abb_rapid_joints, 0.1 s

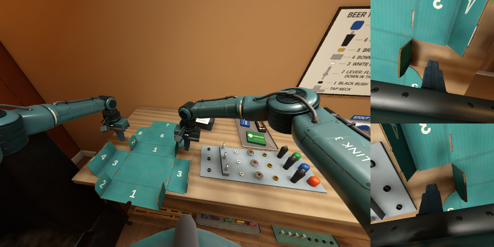R joints 96 5 -117 66 107 -68 68, 533 -7 60, 1 2 -100, 20 98 2, 0. L joints 92 37 -112 55 104 -73 6, 596 337 61, 1 -2 -100, 18 98 -1, 0. Torso joints 370. Base. Camera 117 1 513, 81 0 -59, 0 -100 0
T_ROB_R: MoveAbsJ [96.4,4.5,-117.0,66.2,107.3,-67.7,68.5], vmax, fine, tool0;
T_ROB_R: g_MoveTo 0.0;
T_ROB_L: MoveAbsJ [91.9,36.9,-111.7,55.0,104.1,-73.3,5.5], vmax, fine, tool0;
T_ROB_L: g_MoveTo 0.0;
Set_torso [369.9];
Set_base [0.0,0.0,0.0];

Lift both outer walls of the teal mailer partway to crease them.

T_ROB_R: MoveAbsJ [98.9,13.0,-118.5,76.3,105.9,-66.0,69.4], vmax, fine, tool0;
T_ROB_R: g_MoveTo 0.2;
T_ROB_L: MoveAbsJ [90.9,37.4,-111.9,46.3,106.2,-74.5,-3.6], vmax, fine, tool0;
Set_torso [368.0];
